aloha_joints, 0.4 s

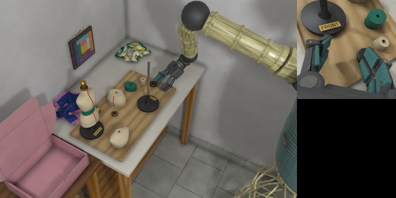R joints 112 16 -41 106 113 -69 27, 650 -595 56, 65 28 -71, 39 -92 0, 71. Torso joints 714. Base. Camera 695 712 1276, 1 -70 -72, -100 -3 1
[1.954, 0.288, -0.711, 1.855, 1.966, -1.204, 0.472, 0.63, 0.714, 0.000, 0.000, 0.000]

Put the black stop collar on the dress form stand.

[1.989, 0.296, -0.761, 1.776, 1.899, -1.193, 0.591, 0.63, 0.715, 0.000, 0.000, 0.000]
